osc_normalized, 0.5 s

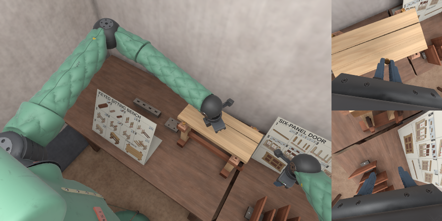R 763 -389 282, 14 1 -99, 99 0 14, 63. L 726 -55 353, 30 -15 -94, -45 -89 0, 13. Base. Camera 234 -222 1193, 38 40 -83, 71 -70 -1

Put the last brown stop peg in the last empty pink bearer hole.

[0.000, 0.000, 0.000, 0.000, 0.000, 0.000, -0.14, -0.089, -0.704, -0.026, 0.001, -0.005, 0.538, 0.99, 0.000, 0.000, 0.000]
